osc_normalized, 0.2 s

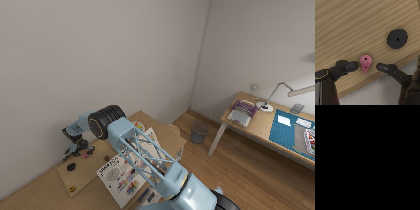R 646 651 844, 0 9 -100, -5 99 9, 42, tips 0 -34 158, 30 124 157, 0 32 160, -30 125 156. Base. Camera 24 188 1757, 77 -15 -63, -19 -98 0

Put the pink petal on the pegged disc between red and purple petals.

[0.000, 0.000, 0.000, 0.000, 0.000, 0.000, 0.44, 0.000, 0.000, 0.000, 0.000, -0.007, 0.005, 0.000, 0.000, 0.000, 0.000, 0.000, 0.000, 0.000, 0.000, 0.000]
